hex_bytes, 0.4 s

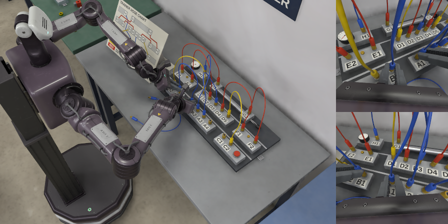R 59 1251 983, 45 64 62, 82 -1 -57, 12. L 1 1251 1066, 71 70 7, 10 0 -100, 12. Base. Camera 1333, -3 80 59, 100 4 0

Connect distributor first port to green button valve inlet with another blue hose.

89D8187927DE8B57F4FF18137FD7FA80882B7F9FF27FF801803
